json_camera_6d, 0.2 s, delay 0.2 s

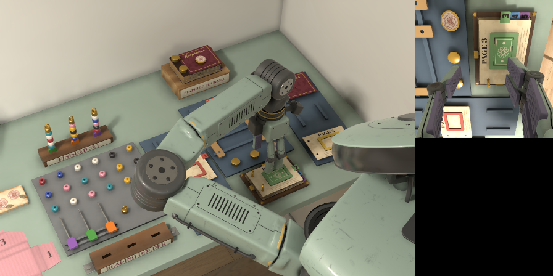R 139 38 1658, -1 67 74, 47 66 -59, 65. Base. Camera 1328, 2 -67 -74
{"arm": {"position": [0.139, 0.038, 1.658], "rotation": [0.884, -0.339, 0.322, 0.467, 0.661, -0.587], "gripper": 0.065}, "base": [0.000, 0.000, 0.000]}

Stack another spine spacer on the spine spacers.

{"arm": {"position": [0.054, -0.002, 1.697], "rotation": [0.881, -0.339, 0.330, 0.473, 0.660, -0.584], "gripper": 0.091}, "base": [0.000, 0.000, 0.000]}
